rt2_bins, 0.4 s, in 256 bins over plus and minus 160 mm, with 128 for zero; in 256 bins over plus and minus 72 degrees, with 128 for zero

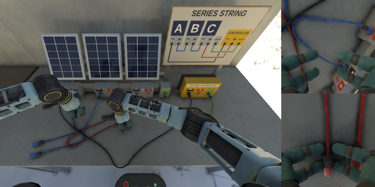R 401 94 872, 1 0 -100, 93 37 1, 11, tips 19 -13 108, 19 14 108, -19 14 109, -19 -15 108. L 435 303 983, 31 6 -95, 86 42 30, 30, tips 19 23 109, 19 -23 109, -19 -23 109, -19 23 109. Base. Head 0 51. Camera 129 2 1460, 63 0 -77, 0 -100 0

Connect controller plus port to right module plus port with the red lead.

0 128 128 128 128 128 128 255 128 133 128 128 124 128 128 131 129 128 126 129 128 128 128 128 128 128 186 128 128 128 128 128 128 128 128 128 128 128 128 128 128 128 128 128
